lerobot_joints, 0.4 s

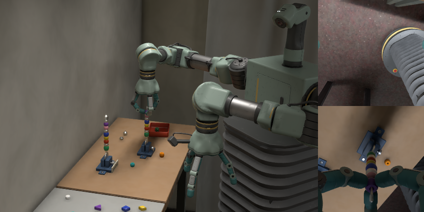R joints 68 84 -55 123 -130 128 38, 339 -429 167, 0 0 -100, -72 70 0, 12, tips 0 -13 131, 13 7 131, -12 7 131. L joints 103 36 -93 101 -116 114 -63, 495 170 202, 0 0 -100, 0 -100 0, 142, tips 0 82 147, 71 -41 147, -71 -41 147. Torso joints 328. Base. Camera 1225 1135 844, -49 -81 -34, -86 51 2
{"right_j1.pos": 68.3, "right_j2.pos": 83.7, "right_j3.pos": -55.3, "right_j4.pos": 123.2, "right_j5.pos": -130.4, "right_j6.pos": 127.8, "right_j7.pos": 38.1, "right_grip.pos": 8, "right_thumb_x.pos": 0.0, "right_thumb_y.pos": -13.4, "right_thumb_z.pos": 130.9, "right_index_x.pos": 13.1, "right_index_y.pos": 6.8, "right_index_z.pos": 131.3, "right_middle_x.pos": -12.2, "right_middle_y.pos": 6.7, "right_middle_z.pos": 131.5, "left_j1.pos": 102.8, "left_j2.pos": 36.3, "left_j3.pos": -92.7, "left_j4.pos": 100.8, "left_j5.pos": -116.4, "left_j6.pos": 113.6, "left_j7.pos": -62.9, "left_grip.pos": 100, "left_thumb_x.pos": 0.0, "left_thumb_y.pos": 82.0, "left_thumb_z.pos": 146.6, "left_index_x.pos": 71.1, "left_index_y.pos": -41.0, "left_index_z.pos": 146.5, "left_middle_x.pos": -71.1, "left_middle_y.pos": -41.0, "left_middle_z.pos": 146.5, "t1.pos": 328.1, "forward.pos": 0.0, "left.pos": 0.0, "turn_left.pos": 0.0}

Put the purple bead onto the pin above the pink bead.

{"right_j1.pos": 73.7, "right_j2.pos": 82.8, "right_j3.pos": -54.9, "right_j4.pos": 121.4, "right_j5.pos": -133.0, "right_j6.pos": 136.4, "right_j7.pos": 32.6, "right_grip.pos": 16, "right_thumb_x.pos": 0.0, "right_thumb_y.pos": -19.5, "right_thumb_z.pos": 130.5, "right_index_x.pos": 17.8, "right_index_y.pos": 9.9, "right_index_z.pos": 130.9, "right_middle_x.pos": -17.3, "right_middle_y.pos": 9.8, "right_middle_z.pos": 131.0, "left_j1.pos": 102.8, "left_j2.pos": 36.3, "left_j3.pos": -92.7, "left_j4.pos": 100.8, "left_j5.pos": -116.4, "left_j6.pos": 113.6, "left_j7.pos": -62.9, "left_grip.pos": 100, "left_thumb_x.pos": 0.0, "left_thumb_y.pos": 82.0, "left_thumb_z.pos": 146.6, "left_index_x.pos": 71.1, "left_index_y.pos": -41.0, "left_index_z.pos": 146.5, "left_middle_x.pos": -71.1, "left_middle_y.pos": -41.0, "left_middle_z.pos": 146.5, "t1.pos": 328.1, "forward.pos": 0.0, "left.pos": 0.2, "turn_left.pos": 0.0}
